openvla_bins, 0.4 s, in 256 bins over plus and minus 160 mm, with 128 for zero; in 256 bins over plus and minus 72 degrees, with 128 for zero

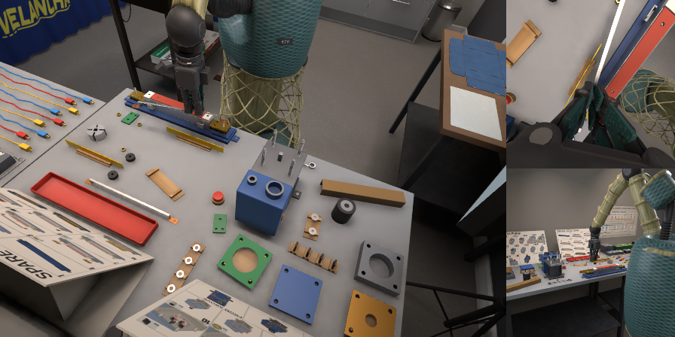R -169 -176 826, -8 62 78, 16 -76 63, 5. Base. Camera 668, 8 -62 -78

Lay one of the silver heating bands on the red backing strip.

108 113 167 126 141 145 0 128 128 128
